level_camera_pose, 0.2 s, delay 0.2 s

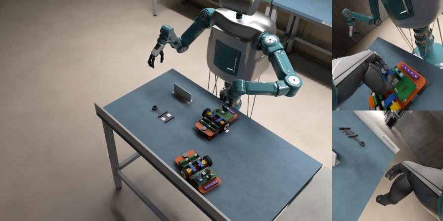R -65 1262 1762, 0 100 0, -74 0 -67, 62, tips 15 8 124, 24 85 125, 6 86 125. L 335 1267 1371, 5 100 -3, 53 -5 -85, 7, tips 18 -31 106, 19 -62 108, 6 -45 63. Base. Camera 1389, 0 69 72, 100 0 0
R484815690500600500426500433062t500500500i500500500m500500500 L584817593505600497553495415007t500500500i500500500m500500500 B500500500

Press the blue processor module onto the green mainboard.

L588827586506600497568494427000t500493496i501508496
